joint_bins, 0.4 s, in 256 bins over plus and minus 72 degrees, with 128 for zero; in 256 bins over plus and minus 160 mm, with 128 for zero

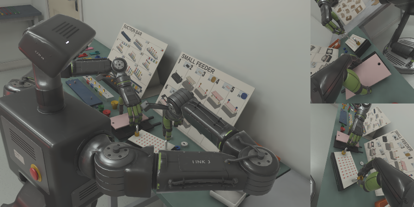R joints 91 51 -82 129 75 -65 37, 397 -87 924, 1 0 -100, 70 71 1, 9, tips 15 33 124, 24 56 126, 7 59 125, -10 43 56, -22 42 51. L joints 77 49 -78 89 117 -79 -67, 451 179 844, -5 0 -100, 24 97 -1, 80, tips 15 -1 125, 21 -95 125, 4 -96 126, -12 -96 122, -27 -91 108. Torso joints 320. Base. Camera -315 -624 1563, 66 56 -50, 67 -74 5

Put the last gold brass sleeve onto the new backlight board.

126 127 127 129 125 129 130 0 128 128 128 128 128 128 128 128 128 128 128 128 128 128 128 128 128 128 128 128 128 128 171 128 128 128 128 128 128 128 128 128 128 128 128 128 128 128 128 128 128 128
